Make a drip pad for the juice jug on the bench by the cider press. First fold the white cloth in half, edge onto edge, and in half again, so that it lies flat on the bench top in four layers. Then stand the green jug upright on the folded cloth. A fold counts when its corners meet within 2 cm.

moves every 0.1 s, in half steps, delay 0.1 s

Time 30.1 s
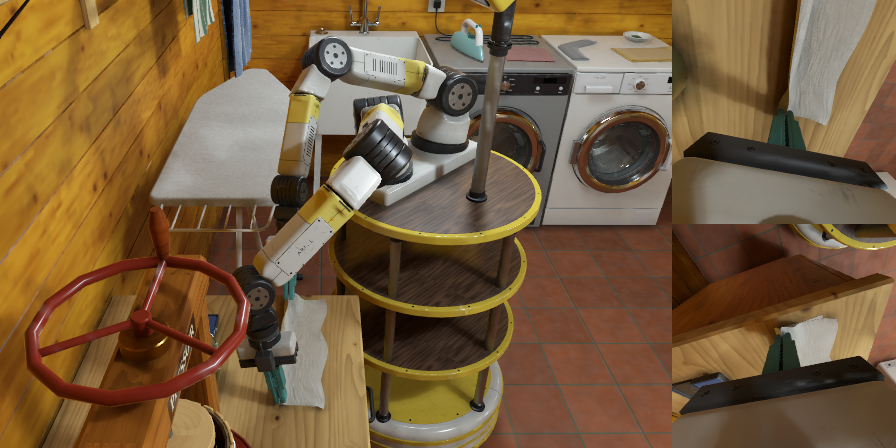C532 R473743547499594465600499495002e496618630 L473744466517598492598482495002e521627513

R499492504502500501540 L501490496499500502540
R502484501500500500539 L502484501500500500540
R502476501 L502476501500500500522
R502458501 L502456501
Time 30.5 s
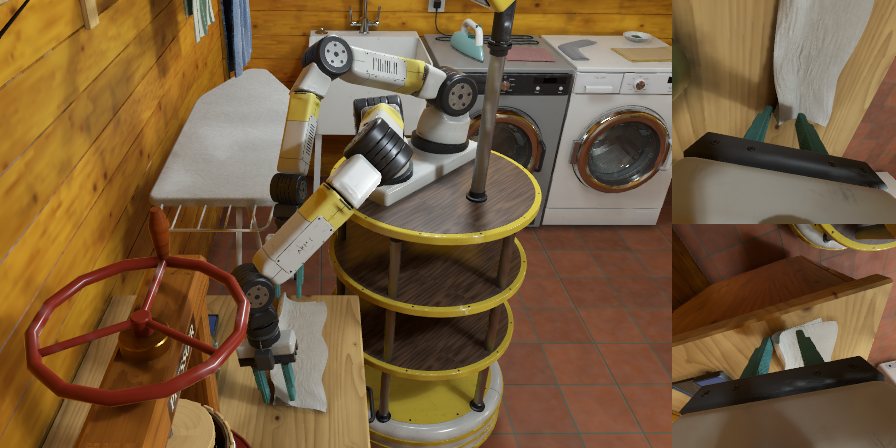C532 R472741547498594466600500495042e496617631 L473742466517598492598483495042e522625513

R502442501 L503440503500504500529
R508450509 L511448520502520501500
R515468519 L517464539506538502520
R519474527 L527466554508556502500
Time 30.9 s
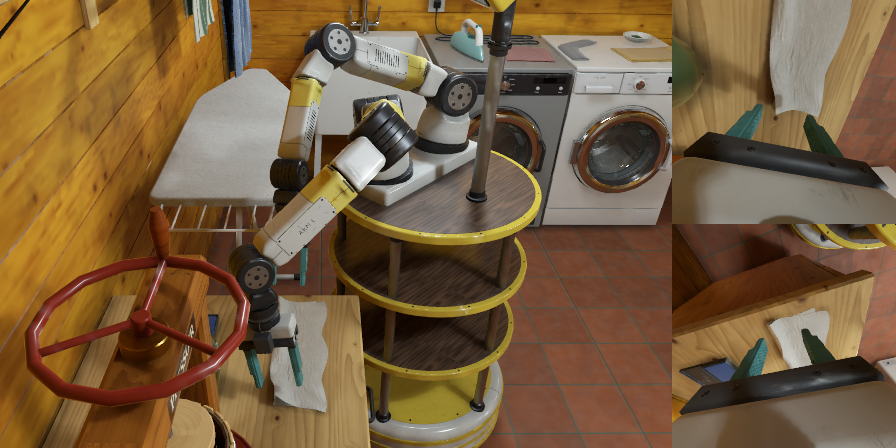C532 R473731549498594466600500495060e499608635 L475731469516598491597483484082e527615516

R521472534498500499503 L529460568509570505514
R524468537 L529462576511576505500
R524468537498500501500 L524468579511578504500
R523468534 L518478577511578504500
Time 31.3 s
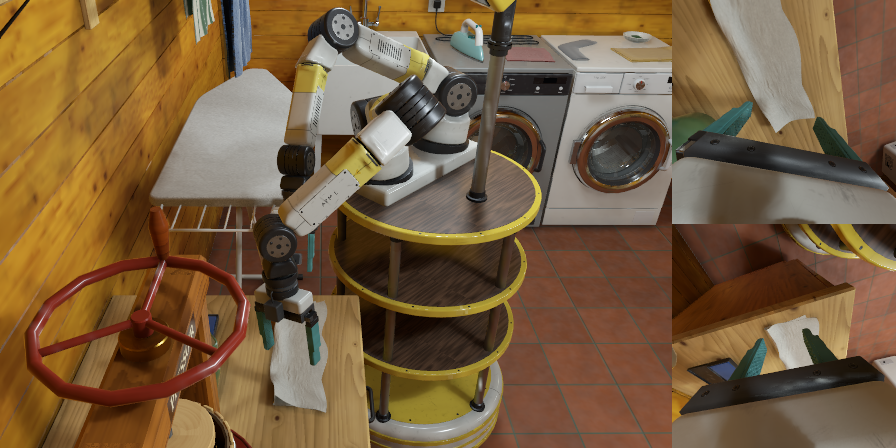C532 R477726555498594465600500495063e500601639 L480724482509599491581488442105e538606521

R524468537498500499500 L515484574511578504500
R525468535 L512488571511576504500
R522470532498500499503e510476536 L508490569510572503500
R520476525 L506494556508558502500
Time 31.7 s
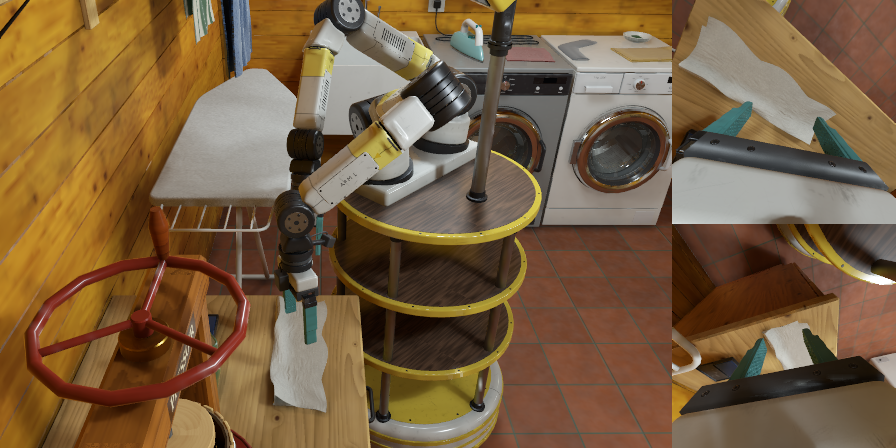C532 R482719563498593463600500495063e504593646 L483721498502600496534495406105e549602525

R514482521 L506496542508542502500
R509490511 L504498522506522502500
L502498507502506501500
hold
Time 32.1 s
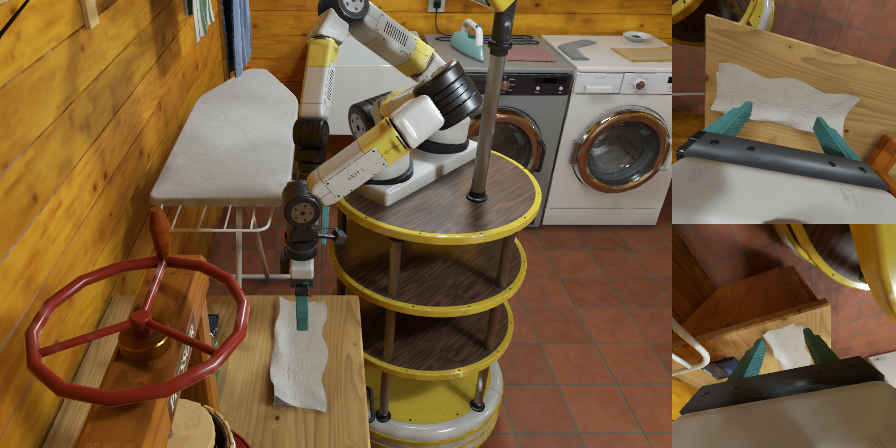C532 R485715567498593463600500494066e506589651 L484720507500600500502500400105e554602526

hold
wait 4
L502500499
hold
hold
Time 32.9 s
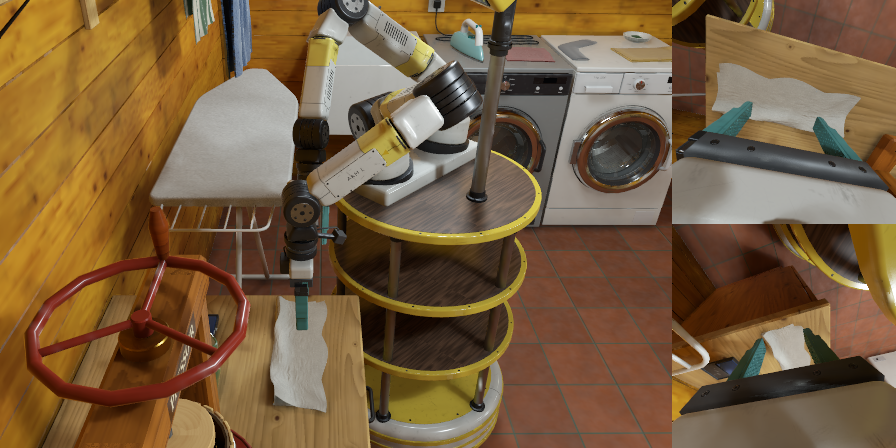C532 R485715567498593463600500495066e506589651 L484720507500600500502500400105e554602526

hold
L509508499500478500494e501506496
L513518498500454500500
L514526496499438502500
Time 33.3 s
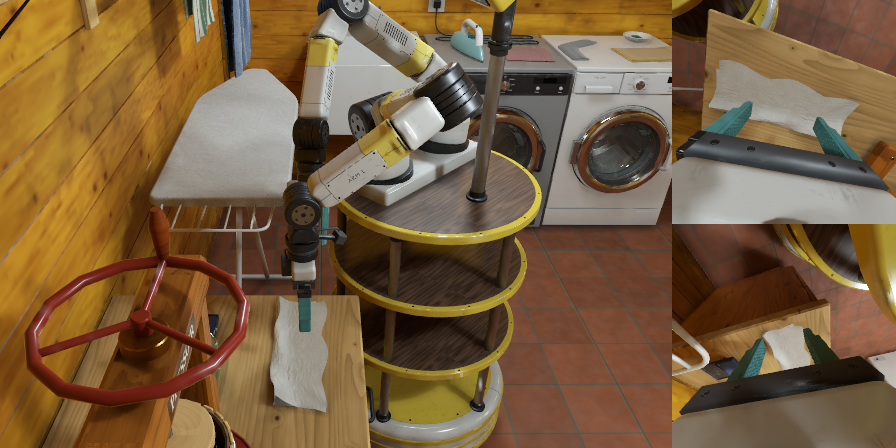C532 R485715567498593463600500495066e506589651 L485721507500600500514500401105e554603526

L516528496501430502494
L518530497502426501494
L516530495500424500494
L516530495500426500494
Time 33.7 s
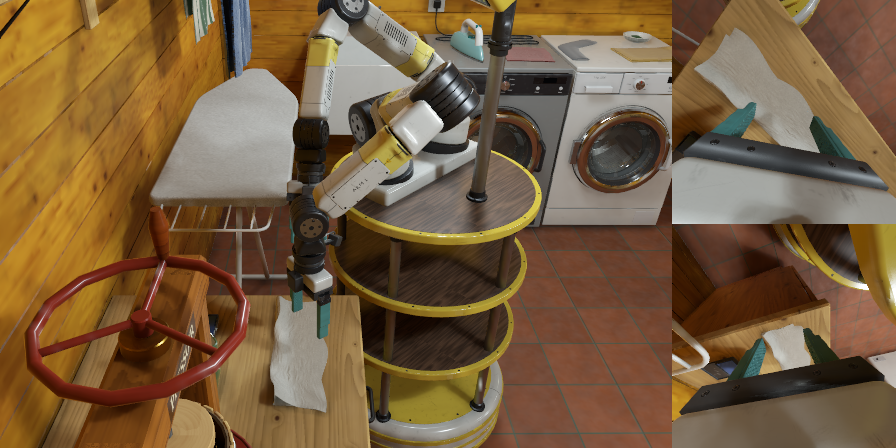C532 R485715567498593463600500495066e506589651 L487728506499600501562501422090e553603525

L516530496501428502494
L514532496499432502494
L511536497500440500494
L507540498500450500494e488524486
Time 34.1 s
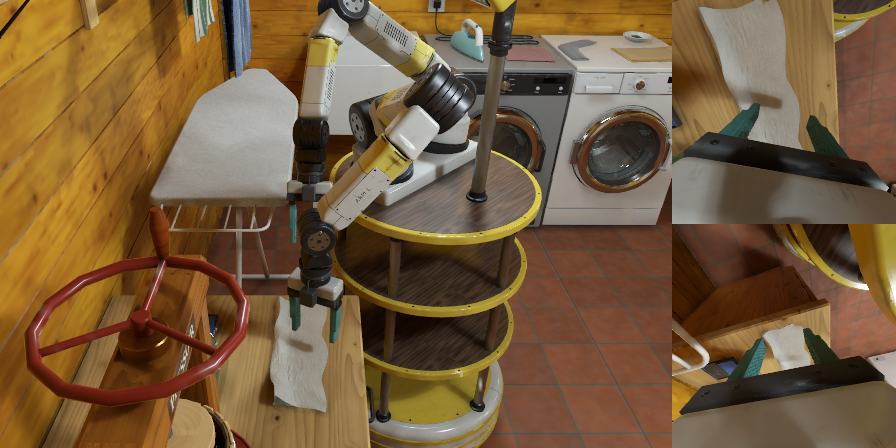C532 R485715567498593463600500495066e506589651 L490735505499600500593501464078e550603524

L504542499500458500494e488528484
L504526501500476500494e490516491
L502506501499492502494e495504496
L502498501499500502494
